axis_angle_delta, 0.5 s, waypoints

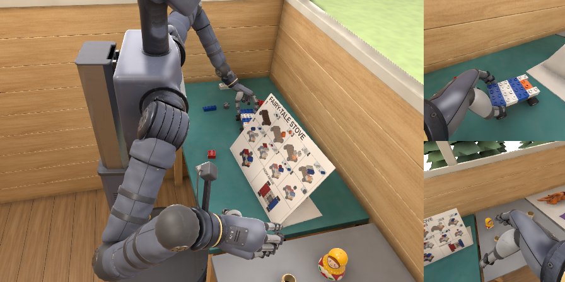R 257 -441 1143, 30 64 -71, 90 -43 0, 96, tips 15 -12 123, 21 106 124, 4 106 125, -13 107 122, -28 104 102. L 423 368 833, 3 -53 -85, -100 -2 -2, 57, tips 16 -13 125, 24 -86 125, 8 -85 125, -10 -43 56, -22 -42 51. Base. Camera 107 -822 1723, 10 74 -67, 99 -9 5

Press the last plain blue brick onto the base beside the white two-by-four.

right position: 0.1 0.0 0.0; rotation: -0.43 0.50 0.75 0.1
left position: -0.1 0.2 -0.8; rotation: 0.08 0.08 -0.99 0.5; gripper: 4.3; thumb: 0.1 -3.7 -1.0; index: -0.2 1.8 -0.2; middle: -0.2 2.0 -0.4; ring: 0.0 0.0 0.0; little: 0.1 0.1 0.1
base: 0.0 0.0 -0.1
